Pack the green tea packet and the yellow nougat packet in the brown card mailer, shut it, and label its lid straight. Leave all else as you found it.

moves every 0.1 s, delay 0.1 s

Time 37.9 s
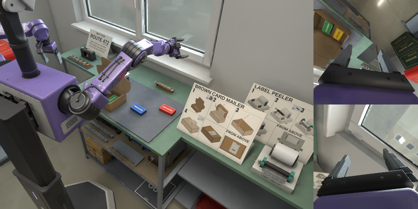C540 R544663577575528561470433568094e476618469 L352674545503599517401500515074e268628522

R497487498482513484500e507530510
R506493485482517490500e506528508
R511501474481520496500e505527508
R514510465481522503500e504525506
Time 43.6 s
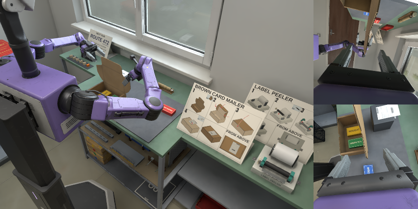C540 R460708549452579539563500577094e496673445 L407691592574531440563500577074e328658552

R492514506500500500460 L512504490500500500460
R488520509500500500460 L517507486500500500460
R487522510500500500474 L519508485500500500484
R487522510 L519508485
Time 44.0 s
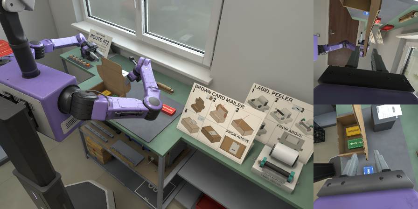C540 R458711551452579539563500577031e495674446 L411692589573531440563500577034e327658552

R488520509 L518507486
R491514506 L513505490
hold
R498503501
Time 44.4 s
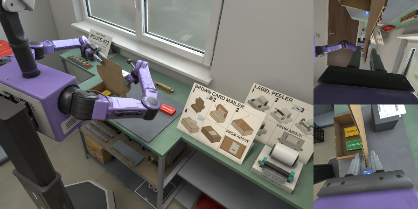C540 R454717553452579539563500578028e492677449 L416694585573531440564500577028e327659552

hold
L500500499
R500500500
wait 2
R500500500500501500472 L500499500500500500472
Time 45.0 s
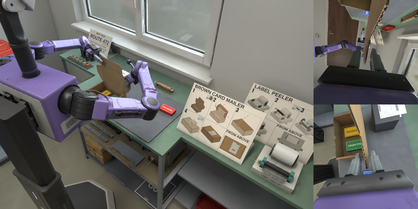C540 R454718554452579539563500577028e492677449 L416695585574531440563500577028e327659552

hold
hold
R500500500500500500500
L499500499501500499500
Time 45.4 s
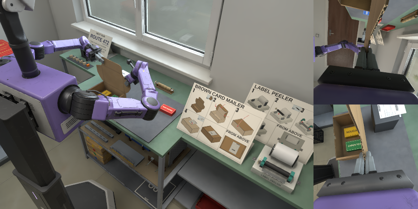C540 R454718554453579539564500577006e492677449 L416695585574531440563500577006e327659552

L497500497509500492500
L495501494519500484500
L493503491531500475500
L491505489539500468500
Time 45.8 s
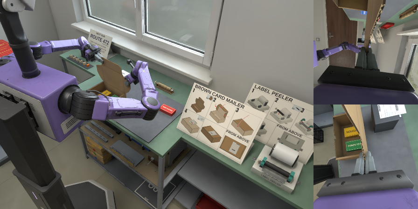C540 R454718554453579539563500577006e492677449 L415695584576531443563487577006e323659552

L490508488545500463500e446523488
L490510489547501461500e453529484
L491513490549501460500
L493515491549501460500
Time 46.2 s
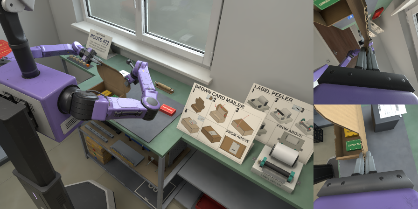C540 R454718553453579539563499577006e492677449 L413696581586523455548435559006e307664549

L494516493549500460500
L496517495548500460500
L498517496546500462500
L499516498541500467500
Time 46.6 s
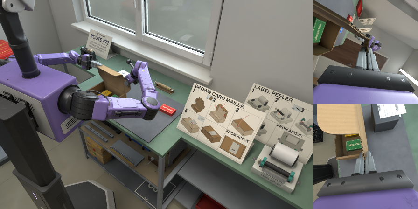C540 R454718554453579539563499577007e492677449 L411701579593506463513402517006e300674544

L500511499526500479500
L500504499510500493500
L501496499489500509500
L501491499474500522500
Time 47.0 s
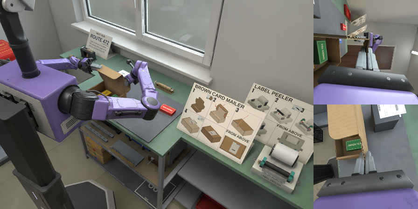C540 R454718554453579539563499577007e492677449 L411704579593496463492401491006e303682542

L501487500463500530500
L502486502459500533500
L503487503463500530500
L503490503469500525500
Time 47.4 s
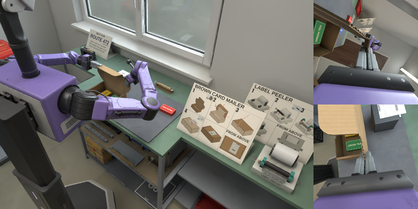C540 R454718554453579539564499577006e492677449 L411700579592510462521406525006e300675544

L502493502480500516500
L501496501489500509500
hold
hold
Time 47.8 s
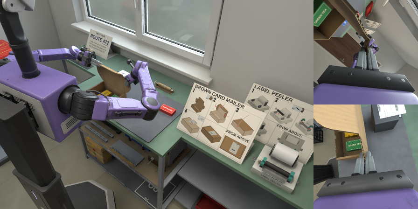C540 R454718554453579539564499577006e492677449 L412698580590518459537418545006e302669547

hold
hold
L500500500500500500522
hold
hold
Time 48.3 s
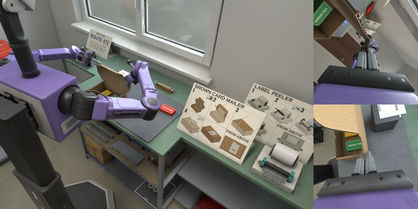C540 R454718554453579539564499577006e492677449 L412698580589518459537419545011e302669547

hold
L498499500
L488497505
L478495510
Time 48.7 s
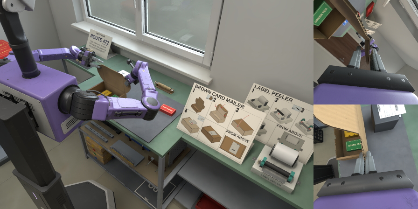C540 R454718554453579539564500577006e492677449 L412698580589518459537419545028e302669547

L471494513503501499500
L471494514508503498500
L475496514519507496500
L480498514531511494500
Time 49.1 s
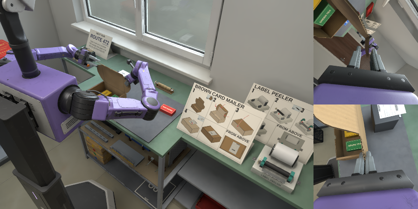C540 R454718554453579539564500577006e492677449 L405697583589519459537418543028e299667546

L484500516543517491500
L487502517551522490500
L489504518556527490500
L490505519557530489500
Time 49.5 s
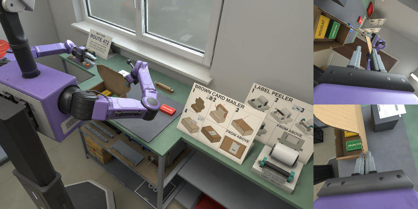C540 R454718554453579539564500577006e492677449 L399696587585528455534406505028e301665547

L492507518557533489500
L492508518555535489500
L494508518554537489500
L495509517552539489500
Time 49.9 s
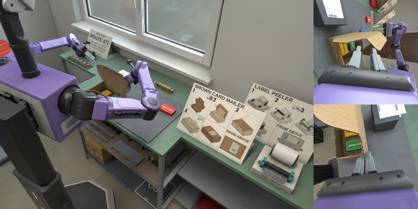C540 R454718554453579539564500577006e492677449 L396698593574547452514419443028e309661550

L497510517551541489500
L499513516550543490500
L503516514547543491500
L506519511542542492500
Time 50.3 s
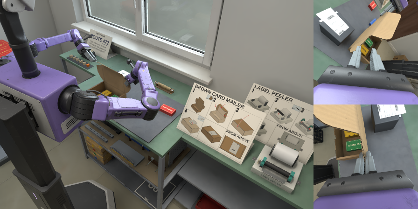C540 R454718554453579539564500577006e492677449 L395701598561564454476460412028e318657552

L510522504532534494500
L512523498522524497500
L514525492512514498500
L514526489
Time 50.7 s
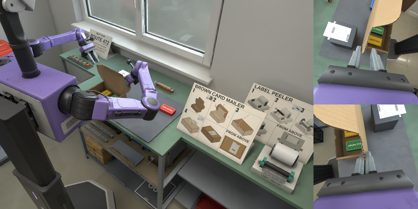C540 R454718554453579539564500577006e492677449 L398707600550577460441496419028e325656552

L515525488
L514523488
L511517491
L506510495
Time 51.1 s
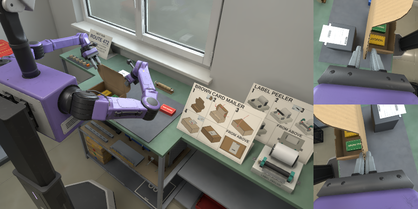C540 R454718554453579539564500577006e492677449 L402715597548579461436500423028e326659552

hold
hold
hold
L500500500500500500472
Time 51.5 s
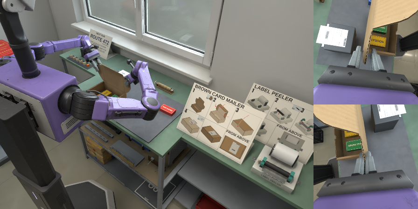C540 R454718554453579539564500577006e492677449 L403718596548578461436500423028e326660552

hold
hold
hold
R499500499500501500500 L499500499500498501500
R499500499500509500500 L498500498500490501500
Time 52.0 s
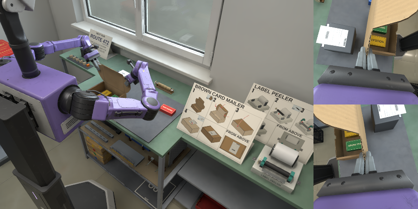C540 R454718554453579539564500577006e492677449 L403718596548578461436500423006e326660552

R498500498500519500500e502508487 L497500496500481501500
R496500497500527500500 L496500493500472501500
R494500496500532500500 L495500492500468500500
R493500496500535500500 L496500491500465500500
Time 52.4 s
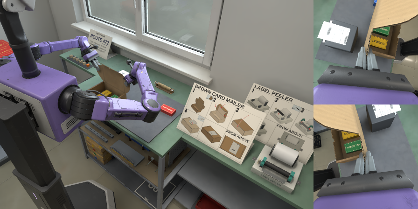C540 R454718553459579546574500568006e493679446 L403718595553579468448500415006e318661552

R492500496500536500500 L497500491500465500500
R492500497500536500500 L498500490500464500500
R492500498499536501500e494509503 L498500490500464500500
R491500499499536501500 L499500490499464500500
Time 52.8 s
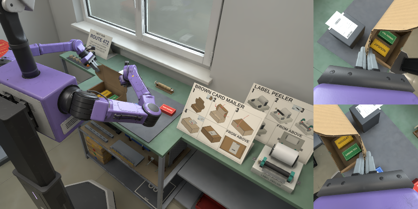C540 R451718552477579558593499537006e493681442 L402718593561579489482501402006e302661549

R491501499499536501500 L500500490499465500500
R491501500500536500500 L501500490499465500500e484496494
R490501500501535499500 L501501490500465499500e490499496
R490502500502535498500 L501501489501466498500
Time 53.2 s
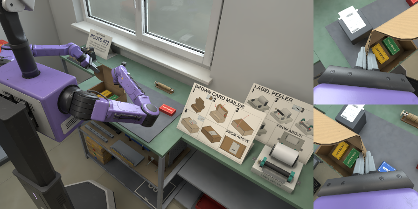C540 R449717551499578562600500501007e491683445 L402718590561579512519501402006e295659546

R489503499504534497500 L501502488503467496500
R488504498507532496500 L500503487505468493500
R487505497510530495500 L499505486507469490500
R486507495513528494500e478506525 L498506485509472488500
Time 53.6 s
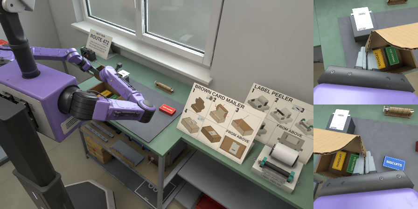C540 R446718551523575562594498466007e486684453 L402718587555576535551502414006e292660545

R486508494516526492500e477507524 L497508485510474485500
R486510492519522491500 L496510485513478483500
R486512491521518489500 L494512485515482481500
R487514490522512487500 L493513486517488480500
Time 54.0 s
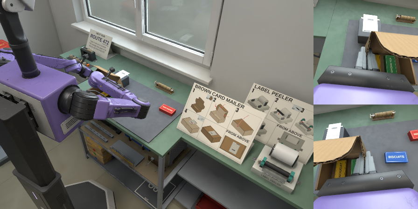C540 R442720549546563563581499442007e480686460 L401720582552563558573502432006e291666543

R488516489522507485500 L492515486518493480500
R489517488522503484500 L491517487520497481500e492532482
R490519488522501483500 L491518488521498482500
R491520488522500482500 L491519489522500482500
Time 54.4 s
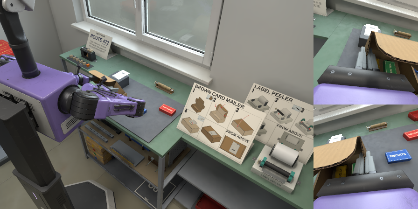C540 R438724546561539569575502433006e475688464 L399724578556539573580498440006e289674539

R492520490522499481500e478518503 L492520490522501483500
R494520491520499482500 L493519491521501484500
R495518493517499484500 L495517492517501486500
R497513495512499489500 L496512494512501490500
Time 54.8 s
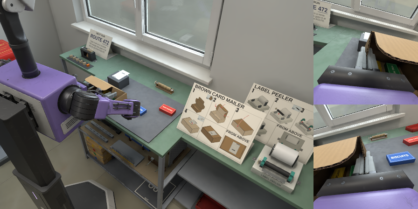C540 R435729543565511575575503434006e469693465 L396729576561510579579497439006e289684534

L498507496
R499503498
hold
hold
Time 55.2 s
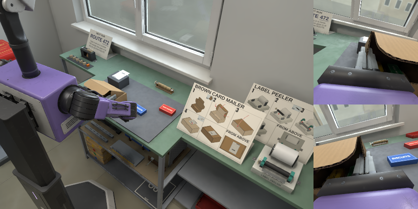C540 R435732542564497576576503436006e465696465 L396732574561496579579497438006e291688533

hold
hold
L500500499500500500531
hold
hold
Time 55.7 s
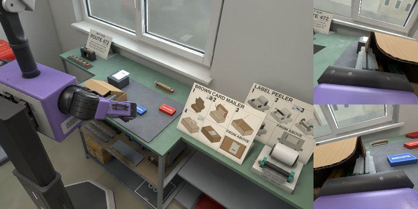C540 R435732542565497576576503436006e465696465 L396732574562496579579497438018e292688533

hold
L499500499
L492500490
L485501481499500500500
L478501473498500499500
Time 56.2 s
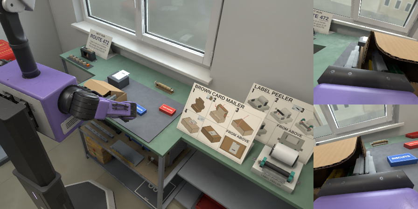C540 R435732542565497576576503436006e465696465 L395732574562496579579497438037e291688533

L473501471496499498500
L467497478489496494500e474488489
L461491490481492491500
L457481505472486488500
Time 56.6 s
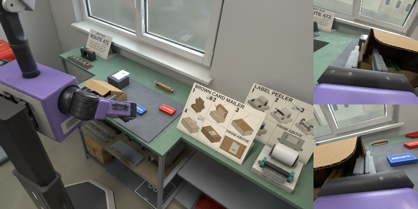C540 R435732542565497576576503436006e465696465 L388733566561498579579493439037e286686530

L458471515465480486500
L470464517460475486500
L487460511457473486500
L509460499455474486500
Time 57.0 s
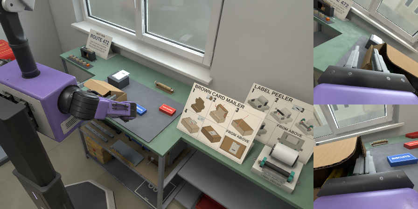C540 R435732542565497576576503436006e465696465 L375726568548518586585466460037e276676529

L527461486454475487500
L542464474454478487500e547509532
L551469464455481488500
L556474457455483488500
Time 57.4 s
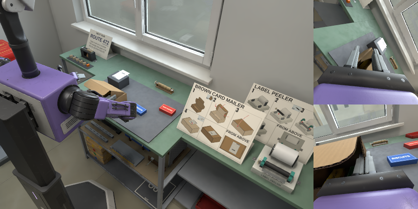C540 R435732542565497576576503435006e465696465 L380714568530551581583445504037e281673535

L558479454455483488500
L556487455456483488500
L551495459458483489500
L539507471466485491500
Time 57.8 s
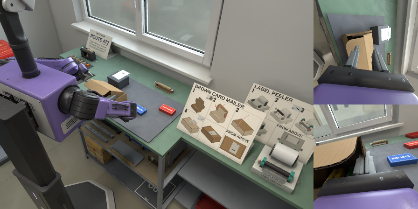C540 R435732542565497576576503435006e465696465 L396708555525579555571446545037e302677544

L527516485476487493500e528525493
L517523497486491496500
L511524503
L507518505
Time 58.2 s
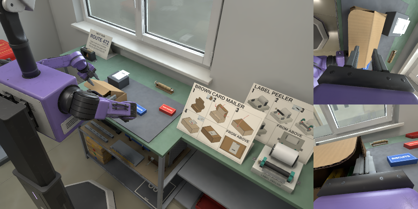C540 R435732542565497576576503436006e465696465 L406711548526591533559458569037e313684543

L504511503
hold
hold
hold
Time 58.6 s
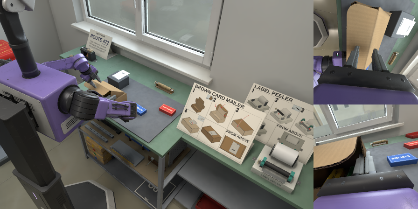C540 R435732542565497576576503436006e465696465 L408715549526591531558460571037e314687542

hold
R500500499500501500522
hold
R500500500
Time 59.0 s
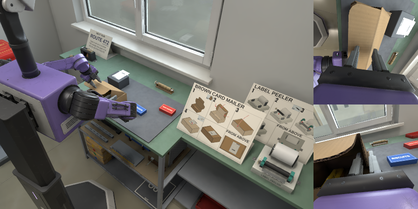C540 R435732542565497576576503435029e465696465 L408715549526591531558459571037e314687542

hold
R495500495
R487501485
R479501475499499501500
R475502468498499502500
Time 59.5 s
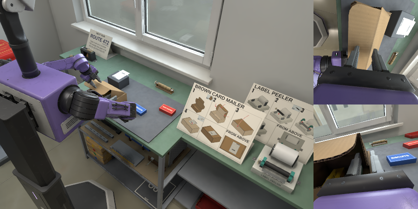C540 R434733541565497576576502435028e464696465 L408715549526591531558459571037e314687542

R481498466493498504500
R494493466486496506500
R513483472478495507500e542482481
R533475481470493506500e558464479
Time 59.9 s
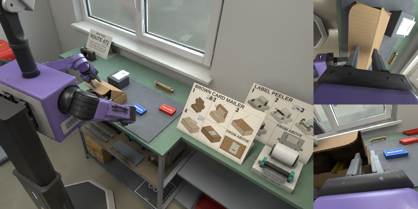C540 R427732531564503577577501436028e465699462 L408715549526591531558459571037e314687542

R545469494466491504500e563454476
R548468509463489502500e559450474
R543472524462485502500
R533477538462482502500
